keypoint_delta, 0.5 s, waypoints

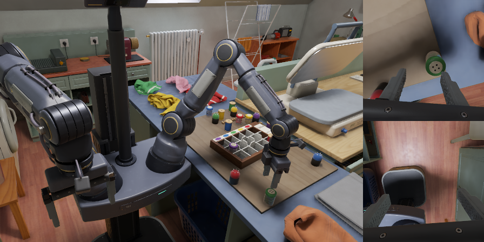R -195 462 401, 0 100 0, -84 0 -55, 110. L 352 638 714, 1 100 0, 14 0 -99, 56. Base. Camera 1598, 2 50 87, 100 -4 0

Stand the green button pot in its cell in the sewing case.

R500500500 L508510477497501500500501500 B500500500
